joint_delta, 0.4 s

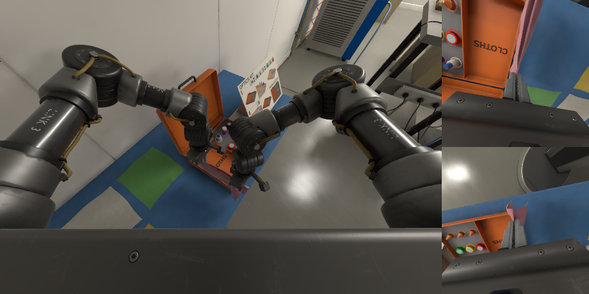R joints 82 7 -114 118 -72 -18 143, 351 -79 176, 0 0 -100, -83 55 0, 2. L joints 88 7 -119 100 -62 -7 -121, 450 74 177, 0 0 -100, -84 54 0, 3. Torso joints 919. Base. Head 0 57. Camera 120 -2 801, 54 0 -84, 0 -100 0

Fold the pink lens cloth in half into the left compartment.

R500500500499500501500499 L500500500500500500499498 B500500500
